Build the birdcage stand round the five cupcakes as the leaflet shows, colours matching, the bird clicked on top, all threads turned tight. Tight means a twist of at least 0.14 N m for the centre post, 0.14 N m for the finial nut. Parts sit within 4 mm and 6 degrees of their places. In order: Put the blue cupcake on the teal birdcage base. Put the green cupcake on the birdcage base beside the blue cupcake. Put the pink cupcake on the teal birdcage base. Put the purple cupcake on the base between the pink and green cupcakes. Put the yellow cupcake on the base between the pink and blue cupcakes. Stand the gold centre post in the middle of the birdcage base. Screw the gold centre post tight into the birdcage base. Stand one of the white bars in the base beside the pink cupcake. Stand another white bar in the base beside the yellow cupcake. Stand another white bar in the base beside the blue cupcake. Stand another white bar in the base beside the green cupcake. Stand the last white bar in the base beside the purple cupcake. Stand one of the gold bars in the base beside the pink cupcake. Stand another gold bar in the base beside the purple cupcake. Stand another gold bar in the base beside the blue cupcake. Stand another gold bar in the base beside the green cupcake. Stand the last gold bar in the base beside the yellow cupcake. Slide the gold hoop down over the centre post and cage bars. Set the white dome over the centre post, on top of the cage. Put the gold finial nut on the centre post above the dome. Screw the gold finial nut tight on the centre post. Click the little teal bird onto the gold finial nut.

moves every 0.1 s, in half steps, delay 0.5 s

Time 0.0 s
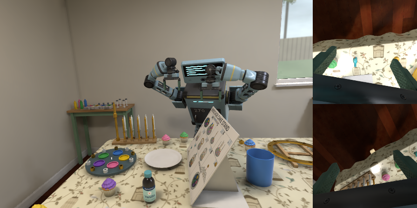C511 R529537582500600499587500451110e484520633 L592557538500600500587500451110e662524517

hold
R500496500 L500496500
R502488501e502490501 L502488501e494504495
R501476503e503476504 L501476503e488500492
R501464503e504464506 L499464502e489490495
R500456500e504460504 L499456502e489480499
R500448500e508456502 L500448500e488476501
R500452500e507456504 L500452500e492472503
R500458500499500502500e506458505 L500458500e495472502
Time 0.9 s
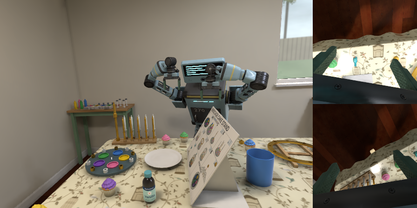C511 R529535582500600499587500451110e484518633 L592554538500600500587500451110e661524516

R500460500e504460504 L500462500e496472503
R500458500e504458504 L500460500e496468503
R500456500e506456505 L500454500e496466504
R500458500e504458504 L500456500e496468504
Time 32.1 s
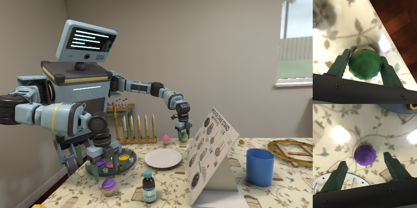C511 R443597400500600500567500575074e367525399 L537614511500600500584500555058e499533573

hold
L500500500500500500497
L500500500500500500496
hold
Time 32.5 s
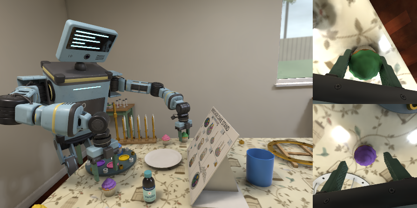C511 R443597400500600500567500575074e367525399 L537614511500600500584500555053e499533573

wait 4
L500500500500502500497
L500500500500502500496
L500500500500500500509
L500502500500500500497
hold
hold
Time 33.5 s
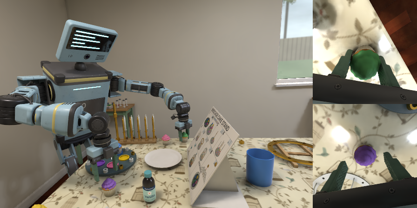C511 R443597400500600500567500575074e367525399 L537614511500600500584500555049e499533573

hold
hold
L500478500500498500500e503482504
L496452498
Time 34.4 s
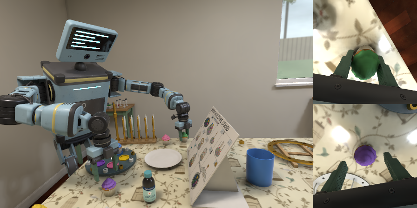C511 R443597400500600500567500575074e367525399 L537613511500600500584500554045e499532573

L428460475499488502500e501480503
L421470474499486502500e501484498
L418478472500488500500e502490492
L416488471500488500500e502496487
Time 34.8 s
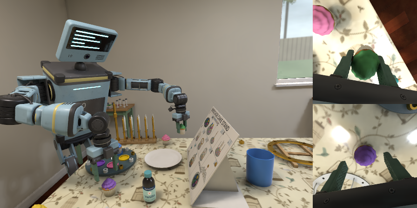C511 R443597400500600500567500575074e367525399 L532597510500600500584500555045e499525577

L419490470499488502500e502498483
L417490469499490502500e502498474
L414492470501490503500e502500470
L416492471500490500500e502500465
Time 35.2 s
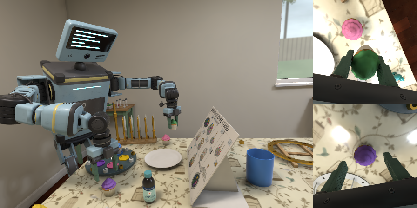C511 R443596400500600500567500575074e367524399 L517588504501600500579500561045e499521579

L416492471500490500500e502500461
L416494471499490502500e500500455
L417492469499490502500
L418492472500490500500
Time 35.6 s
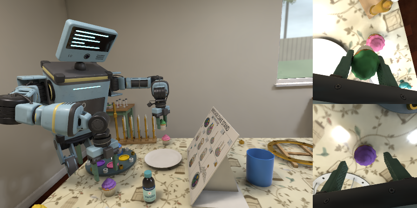C511 R443597400500600500567500575074e367524399 L497585498500600500573500568045e500520573

L416492471500490500500
L416492471499490502500
L416494471499490502500e488498436
L416494471500490500500
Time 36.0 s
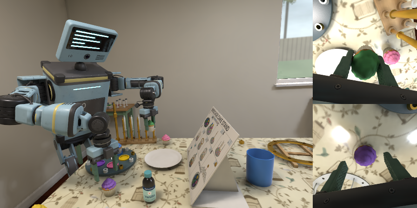C511 R443597400500600500567500575074e367525399 L481584492500600500568500573045e500520566

L416492471500490500500
L416494471500488500500
L416496471499488502500
L416502471499488502500
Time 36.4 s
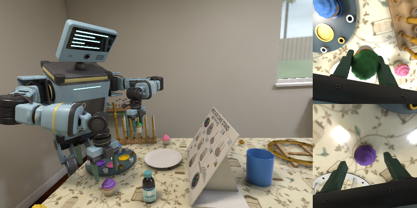C511 R443597400500600500567500575074e367525399 L461582486500600500562500579045e498521551

L418510472500488500500e461506426
L420520473500488500500e457510429
L426532474500488500500e455520434
L435550478
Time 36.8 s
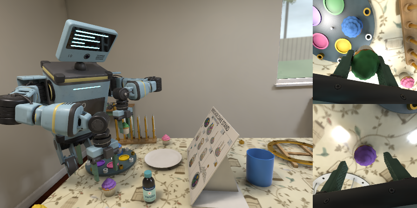C511 R443597400500600500567500575074e367525399 L445581480501600500556500583045e495521539

L448564483
L467570490
L484570496
L496556498
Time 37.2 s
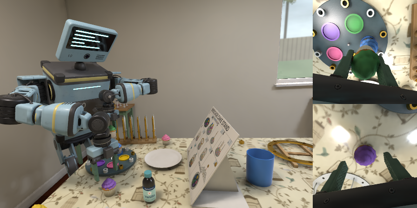C511 R443597400500600500567500575074e367525399 L425584474500600500547500588045e484525520

L500538500
L500518500
L500506500
hold
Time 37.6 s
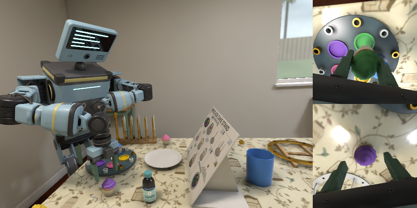C511 R443597400500600500567500575074e367525399 L416597470500600501545499589045e478534514

hold
L499500502
L498502504
hold
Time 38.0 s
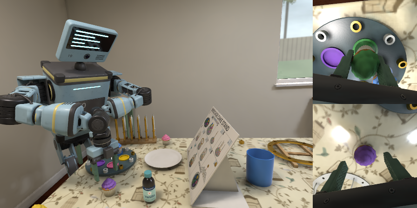C511 R443597400500600500567500575074e367525399 L415604470500600501545500589045e477537514

L500504500e501496498
L500510500e498498499
L500514500
L500518500
L500520500
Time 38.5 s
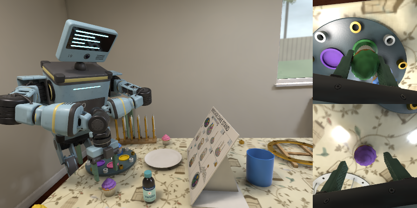C511 R443597400500600500567500575074e367525399 L415605471500600500545500589045e477537515

L500512500
L500504500498500499500
hold
hold
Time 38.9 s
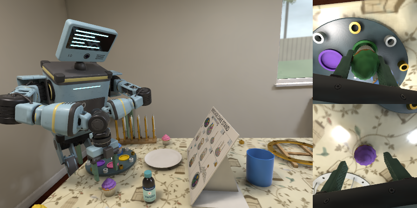C511 R443597400500600500567500575074e367524399 L415608471500600501545500589045e477538515

L500502500500500500521
hold
hold
hold
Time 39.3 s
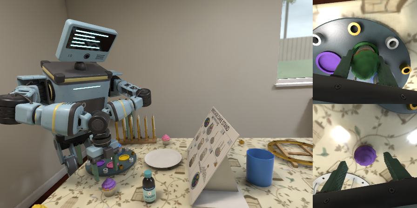C511 R443597400500600500567500575074e367524399 L415609470500600500545500589045e476539515

hold
hold
R500486500 L500474500
R500474500 L500446500
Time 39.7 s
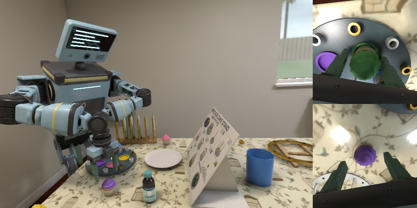C511 R443597400500600500567500575074e367524399 L415609470500600500545500589066e476539515

R501468498 L503422499
R500474500 L504410500502500501500e513446497
R500484500 L519402498e520438505
R500494500 L537406498500498500508e528444521
L563424503500492500500e536454539
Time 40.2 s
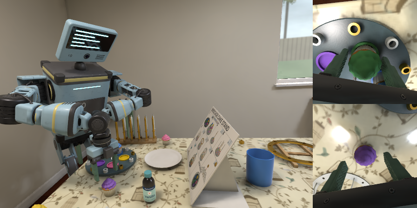C511 R443595400500600500567500575074e367523399 L415606470500600500545500589066e477536515

L586444503500486500500
L601468504502482501500
L606488504500482500500
L606502507500484500500
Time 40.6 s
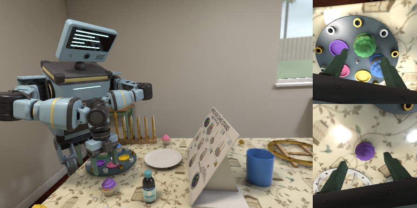C511 R443590400500600500567500575074e367521398 L418586470500600500545500589066e482525516

L606506511501484498500
L606508520501484498500
L605510528500484500500e525498571
L603510536500484500500e521496573
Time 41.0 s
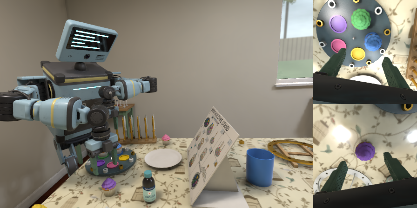C511 R443590400500600500567500575074e367521398 L437576471500600500536500593074e491520529

L599508543500484500500e517498573
L593508551500484500500e514502574
L589508559501484498500e511502575
L586508564501484498500e507500575
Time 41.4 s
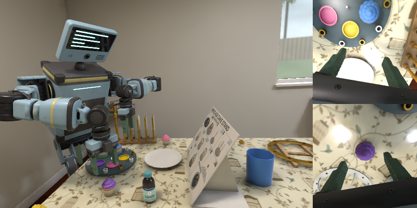C511 R443590400500600500567500575074e367521398 L460577474500600500524500597074e497520544

L585508567500484500500e502500580
L579518569500482500500e499504573
L576530567500482500500e495508567
L565546558500486500500
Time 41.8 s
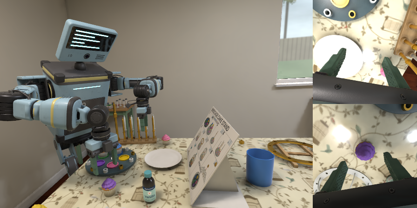C511 R443590400500600500567500575074e367522398 L481579484500600500512500599074e500520561

L551560546501492498500
L530564529
L514552512
L504528502
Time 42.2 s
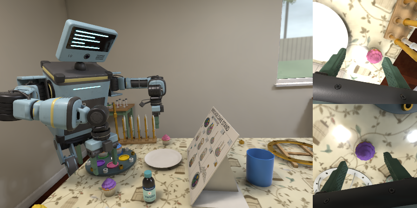C511 R443590400500600500567500575074e367521398 L496581497500600500501500600074e500521573

L498510499
L498500499500500500500
hold
L500502500500500500497
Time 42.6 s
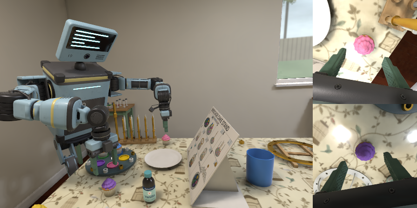C511 R443590400500600500567500575074e367521398 L508594507500600500494500600074e499526581

L499520497500500500496
L496542496
L494560495500500500497
L496566496e498522486
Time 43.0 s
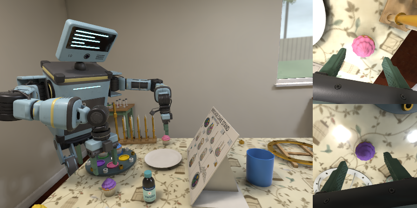C511 R443590400500600500567500575074e367521398 L508597507500600501494499600074e499526581

L498558499500500500497
L500540500
L499522502500500500497
L500508500
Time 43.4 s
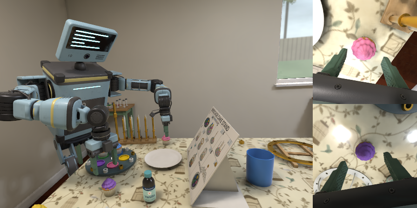C511 R443590400500600500567500575074e367521398 L507601506500600501494499600070e499528580

hold
hold
L500498500
L498496499500500500497
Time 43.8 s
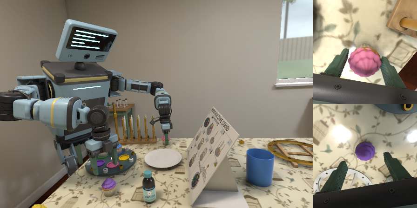C511 R443590400500600500567500575074e367521398 L507614505500600501494499600061e498533577

hold
L500498500500500500497
hold
L500500500500500500497
L500500500
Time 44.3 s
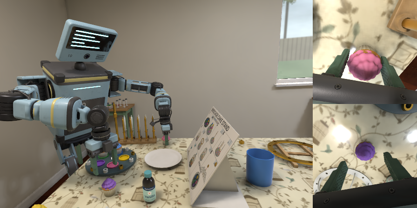C511 R443590400500600500567500575074e367521398 L507614505500600500494500600061e498533577

hold
hold
hold
L500500500500500500497
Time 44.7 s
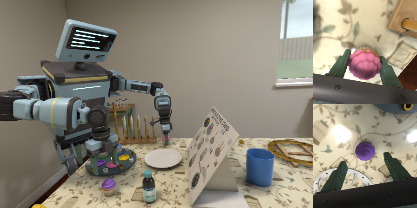C511 R443590400500600500567500575074e367521398 L507613505500600500494500600055e498533577

L500500500500500500496
hold
hold
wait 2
L500502500
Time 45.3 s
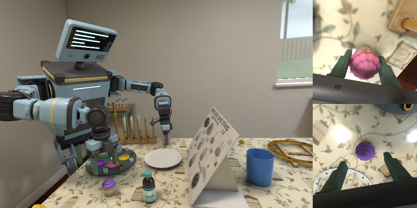C511 R443590400500600500567500575074e367521398 L507613505500600500494500600051e498533577

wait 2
L502478501
L502452501
L501428498
L497416496
L487416487e505464503
L472428475e506468488
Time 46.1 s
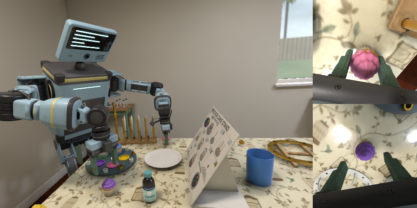C511 R443590400500600500567500575074e367521398 L507612506500600501494499600048e498533578

L452454458499500502500e506482467
L438478446
L432494443500500500500
L431502441
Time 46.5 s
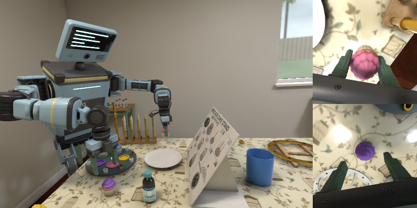C511 R443590400500600500567500575074e367521398 L506597505500600500494500600048e499528580

L431504441
L431504442e495504430
L431504442e491502428
L430504440e488506427
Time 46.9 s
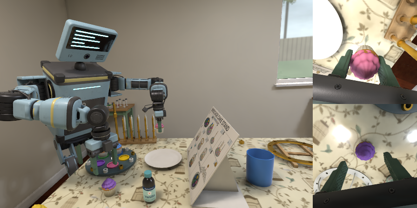C511 R443590400500600500567500575074e367521398 L496589496500600500494500600048e500524574

L431504441e483508427
L431504441e479508427
L433504442e474508427
L431504442e472508427
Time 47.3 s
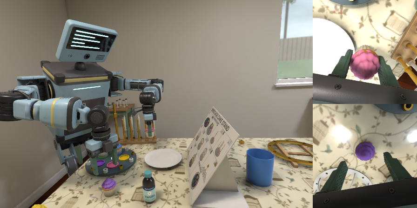C511 R443590400500600500567500575074e367521398 L479590482500600500494500600048e499526556

L431504442e467508427
L431502442498500499500e464508430
L431502441e459506430
L431504441e454506432
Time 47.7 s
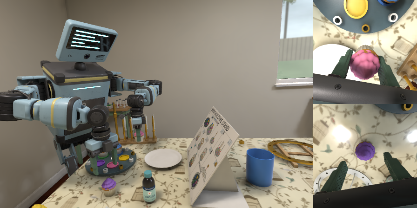C511 R443590400500600500567500575074e367521398 L466591471500600500494500600048e496527544

L431504441e450506434
L435510447e449510441
L454534463e460520460
L477554479
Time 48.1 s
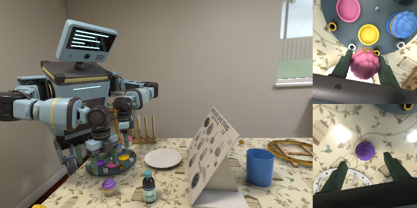C511 R443590400500600500567500575074e367521398 L451591458500600500494500600048e489529528

L493556492
L498538499
L500520500
hold
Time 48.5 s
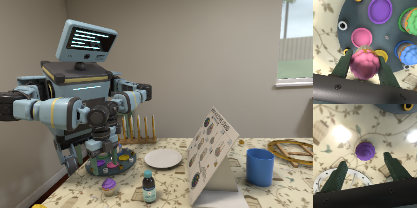C511 R443590400500600500567500575074e367521398 L437594447500600500494500600048e478531513

hold
hold
L498500499
L496500498
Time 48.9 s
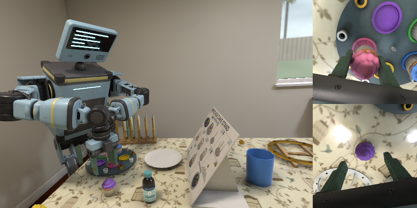C511 R443590400500600500567500575074e367521398 L435604445500600500494500600048e474537510

L496502498
L498506499
L500510500
L502514501
L500518500
L500518500
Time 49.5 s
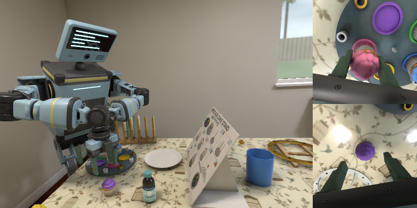C511 R443590400500600500567500575074e367521398 L434604445500600500494500600048e473537510

L500512500
hold
hold
hold
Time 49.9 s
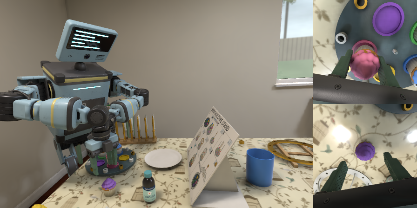C511 R443590400500600500567500575074e367521398 L434606445500600500494500600048e473538510

L500498500498502499517
hold
L500500500500500500500
hold
